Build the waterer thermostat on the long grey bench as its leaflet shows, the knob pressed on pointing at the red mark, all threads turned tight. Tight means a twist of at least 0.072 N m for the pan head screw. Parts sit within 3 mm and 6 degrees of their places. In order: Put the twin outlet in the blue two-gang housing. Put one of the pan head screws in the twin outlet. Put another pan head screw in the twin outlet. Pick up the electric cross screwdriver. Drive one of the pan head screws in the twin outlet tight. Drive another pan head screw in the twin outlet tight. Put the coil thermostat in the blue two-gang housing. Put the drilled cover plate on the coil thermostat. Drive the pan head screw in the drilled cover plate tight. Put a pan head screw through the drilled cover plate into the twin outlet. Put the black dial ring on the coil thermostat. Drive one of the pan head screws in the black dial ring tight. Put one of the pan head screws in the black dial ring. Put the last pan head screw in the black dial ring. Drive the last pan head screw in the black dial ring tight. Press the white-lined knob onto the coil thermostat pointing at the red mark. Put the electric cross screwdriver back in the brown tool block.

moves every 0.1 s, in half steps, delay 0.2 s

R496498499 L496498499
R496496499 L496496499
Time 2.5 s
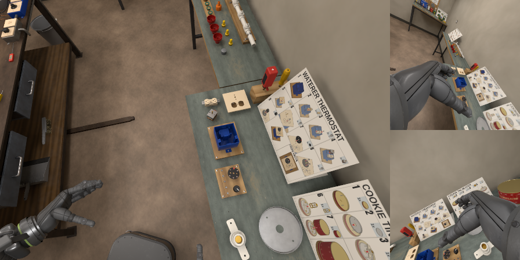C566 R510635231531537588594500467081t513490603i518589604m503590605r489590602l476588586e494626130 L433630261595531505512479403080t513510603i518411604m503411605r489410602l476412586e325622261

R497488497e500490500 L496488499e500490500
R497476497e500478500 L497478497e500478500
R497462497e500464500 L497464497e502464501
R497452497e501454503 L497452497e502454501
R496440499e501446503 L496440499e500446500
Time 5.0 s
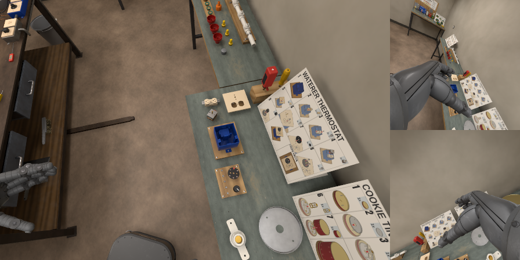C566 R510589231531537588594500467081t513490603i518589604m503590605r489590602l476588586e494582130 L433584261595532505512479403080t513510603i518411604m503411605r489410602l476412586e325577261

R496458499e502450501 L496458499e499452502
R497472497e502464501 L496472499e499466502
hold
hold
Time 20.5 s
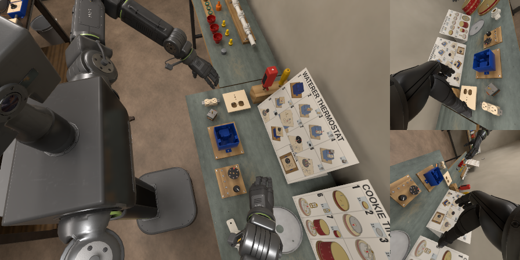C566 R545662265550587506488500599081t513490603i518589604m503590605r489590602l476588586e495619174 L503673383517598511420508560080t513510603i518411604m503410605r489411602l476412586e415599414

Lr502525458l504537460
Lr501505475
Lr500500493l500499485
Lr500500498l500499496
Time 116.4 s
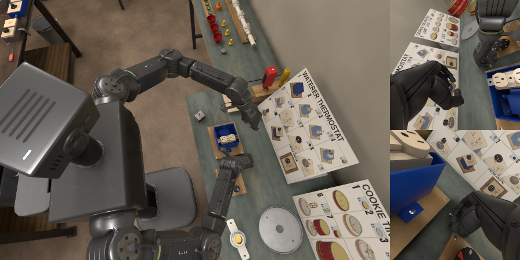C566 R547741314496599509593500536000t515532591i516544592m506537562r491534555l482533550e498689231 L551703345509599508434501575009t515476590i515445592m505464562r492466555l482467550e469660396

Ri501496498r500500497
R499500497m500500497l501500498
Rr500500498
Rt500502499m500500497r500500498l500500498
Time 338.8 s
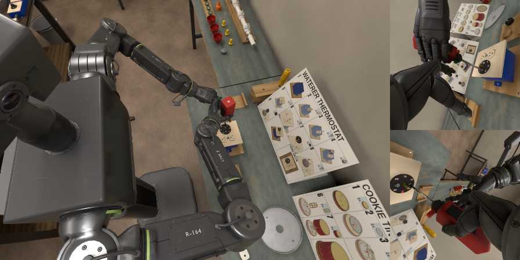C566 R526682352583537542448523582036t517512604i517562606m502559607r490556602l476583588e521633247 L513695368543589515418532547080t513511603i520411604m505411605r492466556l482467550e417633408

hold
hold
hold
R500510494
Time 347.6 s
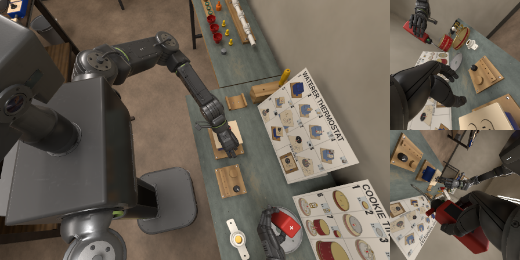C566 R556668252566526570427500569036t520512604i518562607m503559607r490556602l476583588e490619171 L528703314525597494466514593044t513489604i520432606m505432605r492466556l482467551e468641395

L532548388510540522500
L528544393510538522500
L524538405507534519500
L516528425506526514500
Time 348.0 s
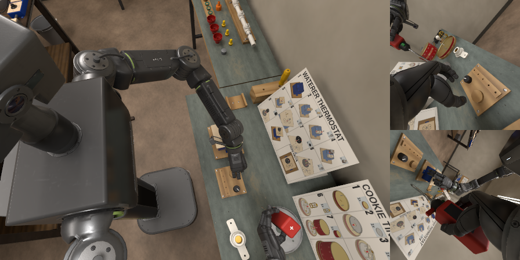C566 R556668252566526570427500569036t520512604i518562607m503559607r490556602l476583588e490619170 L533712296511599497488504599044t513489604i520432606m505432605r492466556l482467551e486642376

L508520448503518509500
L503510472503510505500
hold
hold
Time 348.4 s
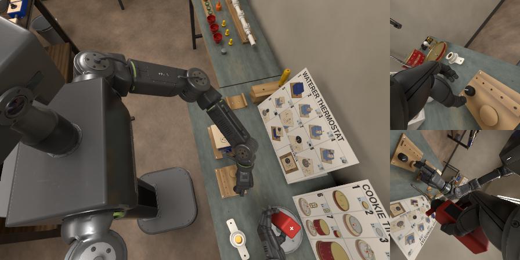C566 R556668252566526570427500569036t520512604i518562607m503559607r490556602l476583588e490618170 L536718283501600500504500600044t513489604i520432606m505432605r492466556l482467551e493645356

hold
hold
L497510501498496499500
L496526501498492499500
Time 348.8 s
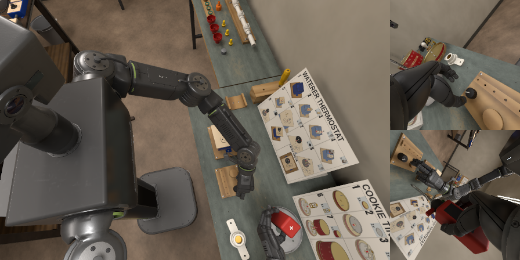C566 R556668252566526570427500568036t520512604i518562607m503559607r490556602l476583588e490619171 L537719281500600500506500600044t513489604i520432606m505432605r492466556l482467551e493646353

L495546503498486499500
L495560503498480499500
L495560503501484498500
L494552500
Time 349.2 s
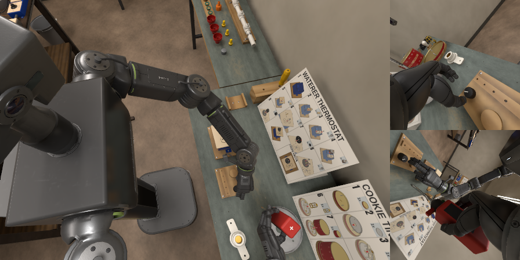C566 R556668252566526570427500568036t520512604i518562607m503559607r490556602l476583588e490619170 L537721281500600500503500600044t513489604i520432606m505432605r492466556l482467551e492648352

L496540501501496498500
L496532501
L496524501
L497516501
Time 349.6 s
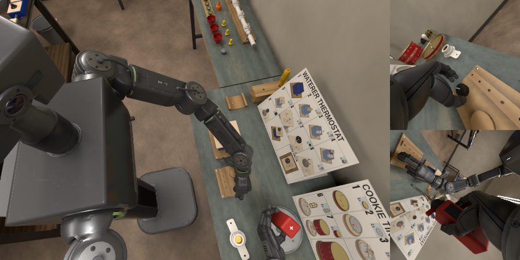C566 R556668252566526570427500568036t520512604i518562607m503559607r490556602l476583588e490619170 L536731281500600500495500600044t513489604i520432606m505432605r492466556l482467551e489652348

hold
hold
hold
hold
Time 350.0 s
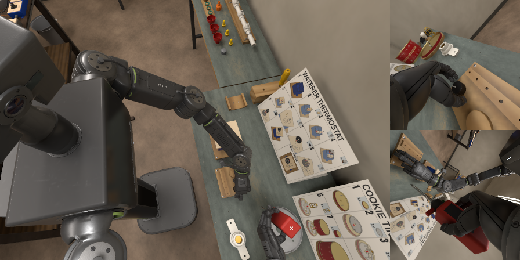C566 R556668252566526570427500568036t520512604i518562607m503559607r490556602l476583588e490619171 L537735281500600500495500600044t513489604i520432606m505432605r492466556l482467551e488654346

hold
Lt500495500i500505500m500506500
Lt500489500i500511500m500511500
Lt500489500i500512500m500512500
Lt500489500i500513500m500512500
Lt500494500i500507500m500503500
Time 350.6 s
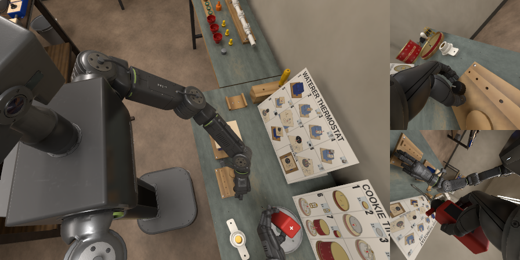C566 R556668252566526570427500568036t520512604i518562607m503559607r490556602l476583588e490619171 L537735281500600500495500600035t513485604i520436606m505437606r492466556l482467551e488654345

Lt500494498i500504498m500503498l501500499
Lt502480493i499508496m499509495r500500498l501500498
Lt503474490i498511495m499512494
Lt503475491r500500497l500500498
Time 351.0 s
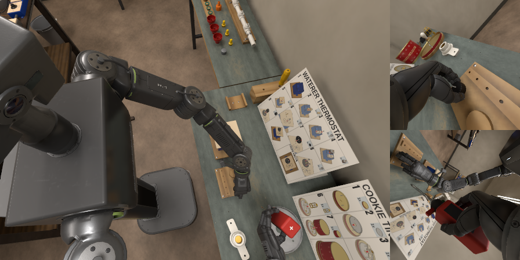C566 R556668252566526570427500568036t520512604i518562607m503559607r490556602l476583588e490619171 L537735281500600500495500600024t512481605i520444606m505443606r492466556l482467551e488654346

Li498512497m500513496l500500498
Lr500500498
Li498513496m500513495r500500498l501500498
hold
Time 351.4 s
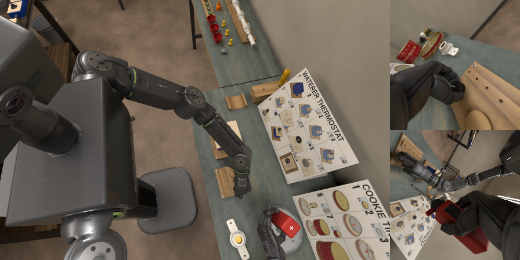C566 R556668252566526570427500568036t520512604i518562607m503559607r490556602l476583588e490619171 L537735281500600500495500600022t513478604i520444605m505444605r492466553l482467548e488654345

Lr500500498l500500498
Lr500500498l502502503
hold
hold
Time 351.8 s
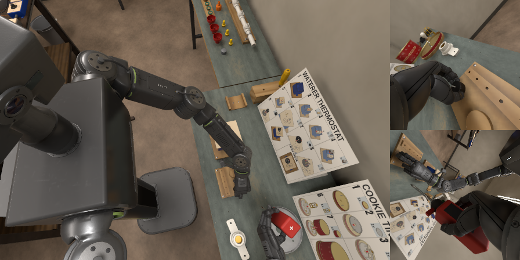C566 R556668252566526570427500568036t520512604i518562607m503559607r490556602l476583588e490619171 L537735281500600500495500600021t513478604i520444605m505444605r492466551l483467546e488654345

Ll501502503
Ll501502503
hold
hold
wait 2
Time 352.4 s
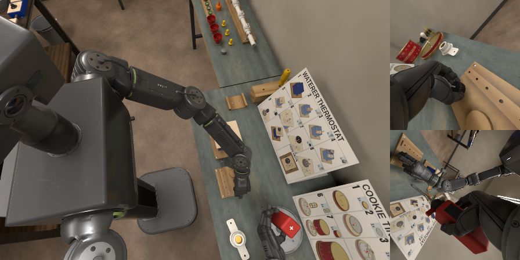C566 R556668252566526570427500568036t520512604i518562607m503559607r490556602l476583588e490619171 L537735281500600500495500600021t513478604i520444605m505444605r492466550l484471551e488654345

hold
L496490501
L495482503
L497470503e512482521
L496460507500498500500
L495452523500488500500
L490446543500478500500
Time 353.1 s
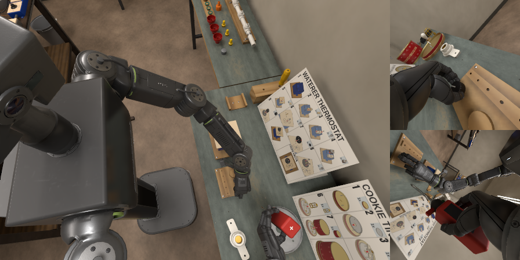C566 R556668252566526570427500568036t520512604i518562607m503559607r490556602l476583588e490619171 L536732281501600500495500600021t513478604i520444605m505444605r492466550l484471551e489653347

L486442569499466502500
L483440587497458501500
L480438596497454501500
L479438598497452501500
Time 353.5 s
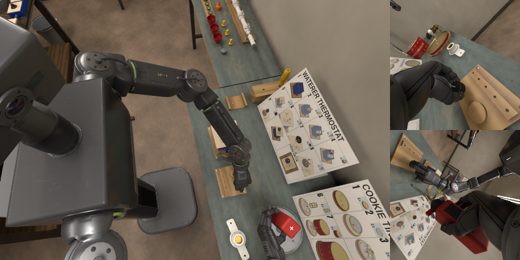C566 R556668252566526570427500568036t520512604i518562607m503559607r490556602l476583588e490619170 L536724288501600500483500598021t513478604i520444605m505444605r492466550l484471551e490648359

L479438598500450500500
L480440601500450500500
L480440601500450500500
L482442603500450500500
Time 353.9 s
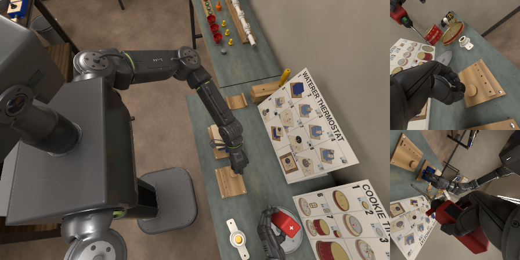C566 R556668252566526570427500568036t520512604i518562607m503559607r490556602l476583588e490619170 L533715302501600500460501592021t513478604i520444605m505444605r492466550l484471551e485641378

L481450605500452500500e432474575
L482462610500454500500
L480478613500458500500
L480490615499460502500
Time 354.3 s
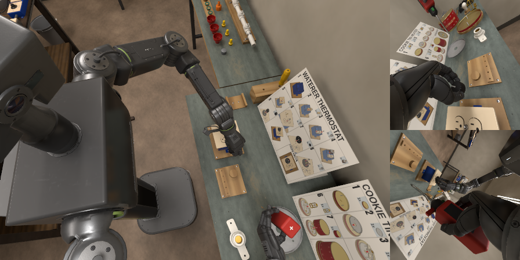C566 R556668252566526570427500568036t520512604i518562607m503559607r490556602l476583588e490619170 L530705320501600500435501576021t513478604i520444605m505444605r492466550l484471551e474638392

L479500617499464502500
L479504613500466500500
L483512585500476500500
L488516551502486501500
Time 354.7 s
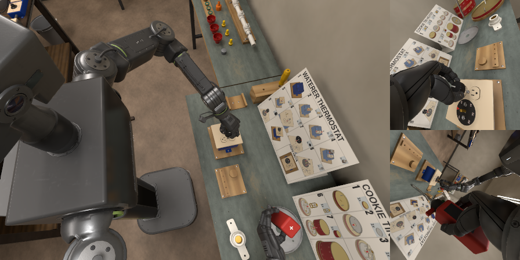C566 R556668252566526570427500568036t520512604i518562607m503559607r490556602l476583588e490619171 L528704338500600499420501560021t513478604i520444605m505444605r492466550l484471551e462634402

L493516521
L498512508
hold
hold
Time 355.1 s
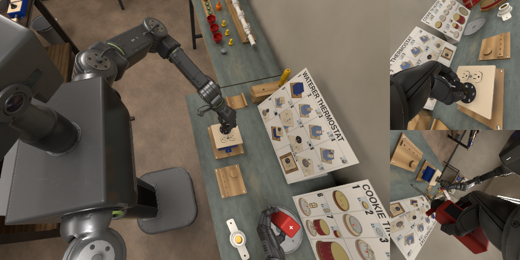C566 R556668252566526570427500568036t520512604i518562607m503559607r490556602l476583588e490619171 L526706346500600500415500553021t513478604i520444605m505444605r492466550l484471551e456633405

hold
L496500501
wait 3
L498502499500498500500
L498506499
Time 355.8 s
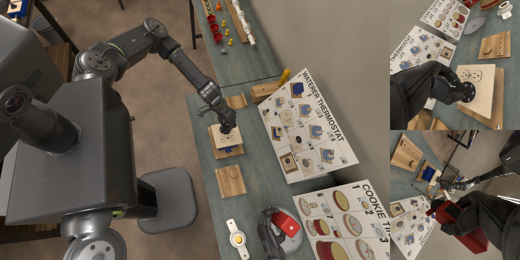C566 R556668252566526570427500568036t520512604i518562607m503559607r490556602l476583588e490619171 L526707346500600500415500553021t513478604i520444605m505444605r492466550l484471551e456633405

L498506499500496500500
L498506499
hold
hold
hold
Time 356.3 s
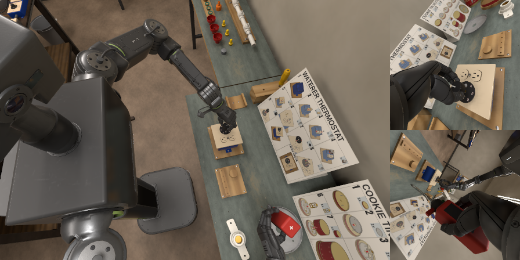C566 R556668252566526570427500568036t520512604i518562607m503559607r490556602l476583588e490619171 L526708346500600500414500551021t513478604i520444605m505444605r492466550l484471551e456634405

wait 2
L498502499499500497500
L498504499
L498506499
L497506501
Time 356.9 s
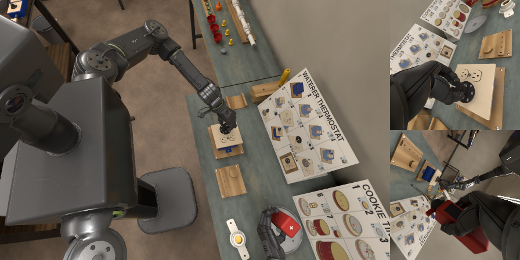C566 R556668252566526570427500568036t520512604i518562607m503559607r490556602l476583588e490619171 L527708346500600500414500551021t513478604i520444605m505444605r492466550l484471551e456634405

L497504501
hold
hold
L498500499
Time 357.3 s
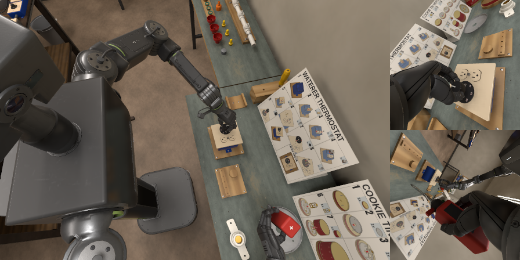C566 R556668252566526570427500568036t520512604i518562607m503559607r490556602l476583588e490619171 L527709346501600500414501551021t513478604i520444605m505444605r492466550l484471551e455635404

hold
hold
hold
L497502501
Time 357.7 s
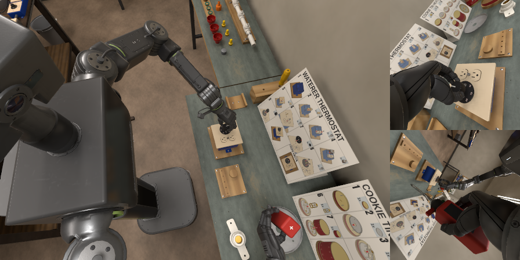C566 R556668252566526570427500568036t520512604i518562607m503559607r490556602l476583588e490619171 L527710346501600500414501551021t513478604i520445605m505444605r492466550l484471551e456635404

L497506501
L496508499
L496508499
L496508499
L497508501
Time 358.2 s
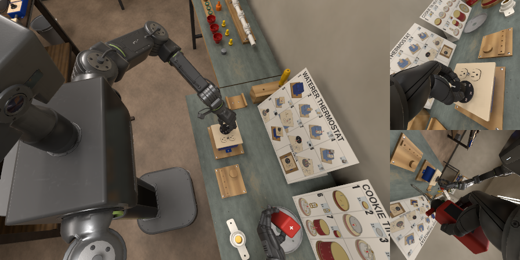C566 R556668252566526570427500568036t520512604i518562607m503559607r490556602l476583588e490619171 L527710346501600500414501551021t513479604i520445605m505444605r492466550l484471551e456636404

hold
hold
hold
hold
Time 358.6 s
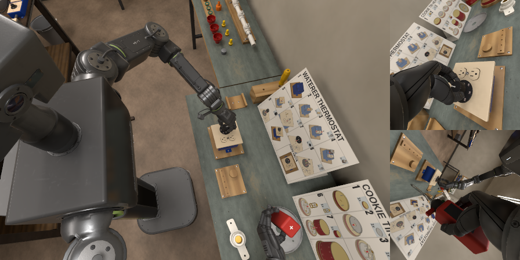C566 R556668252566526570427500568036t520512604i518562607m503559607r490556602l476583588e490619171 L527712346501600500414501551021t513479604i520445605m505444605r492466550l484471551e456636404

L496502499
L496504499
L498506499
L497508501
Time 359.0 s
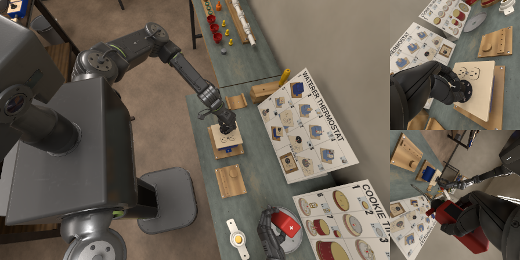C566 R556668252566526570427500568036t520512604i518562607m503559607r490556602l476583588e490619171 L527712346501600500414501551021t513479604i520445605m505444605r492466550l484471551e456636404

L497510501
L496512501
R499498502 L496514501
L496514501
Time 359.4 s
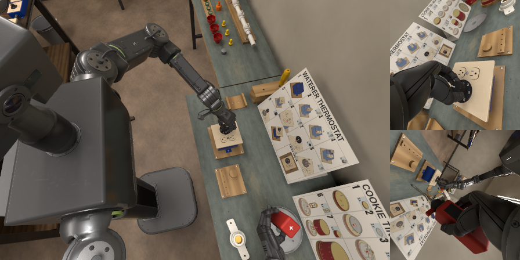C566 R556668252566526570427500568036t520512604i518562607m503559607r490556602l476583588e490619171 L527712346501600500414501551021t513479604i519445605m505444605r492466550l484471551e456637403

hold
hold
hold
hold
hold
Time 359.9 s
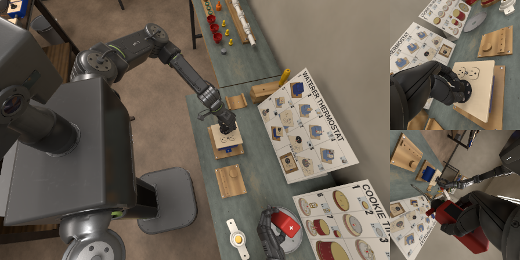C566 R556668252566526570427500568036t520512604i518562607m503559607r490556602l476583588e490619171 L527713346501600500414501551021t513479604i519446605m505445604r492466550l484471551e456637403

L497508501
L496502501
L496498501
L496496501
L496494501
L496494501
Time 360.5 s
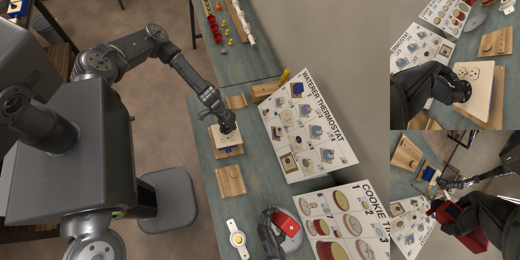C566 R556668252566526570427500568036t520512604i518562607m503559607r490556602l476583588e490619171 L527712346501600500414501551021t513479604i519446605m505445605r492466550l484471551e456637403

L497494501
hold
hold
hold
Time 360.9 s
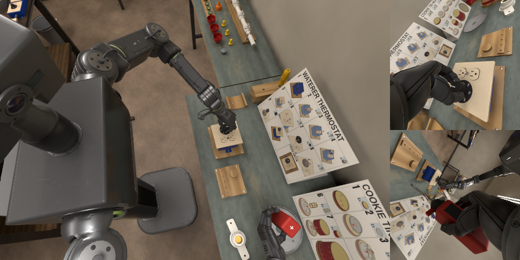C566 R556668252566526570427500569036t520512604i518562607m503559607r490556602l476583588e490619171 L527712346501600500414501551021t513479604i519445605m505444605r492466550l484471551e456637404

hold
L496496501
L496492501
L496488501
L497486501
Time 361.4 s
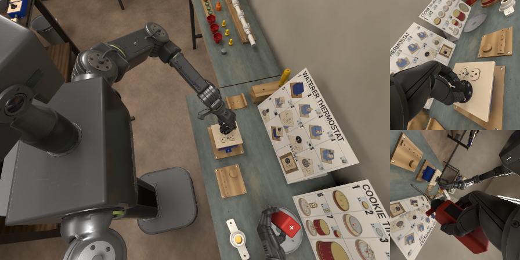C566 R556668252566526570427500568036t520512604i518562607m503559607r490556602l476583588e490619171 L527711346501600500414501551021t513479604i519445605m505444605r492466550l484471551e456636404

L497484501
L496484501
L496488499
L498492499
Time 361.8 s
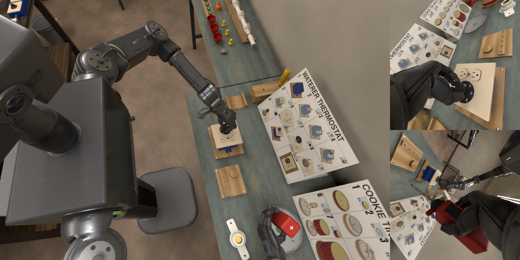C566 R556668252566526570427500568036t520512604i518562607m503559607r490556602l476583588e490619171 L527709346501600500414501551021t513479604i519445605m505444605r492466550l484471551e455635404

hold
hold
L497498501
hold
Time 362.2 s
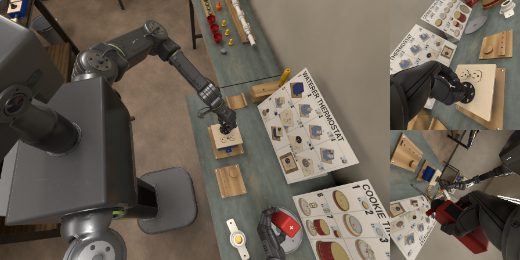C566 R556668252566526570427500568036t520512604i518562607m503559607r490556602l476583588e490619171 L527708346501600500414501551021t513479604i519445605m505444605r492466550l484471551e455635404

hold
L494500500
L492502499499500502500
L492506499
L494506500
L496506501
L497502501
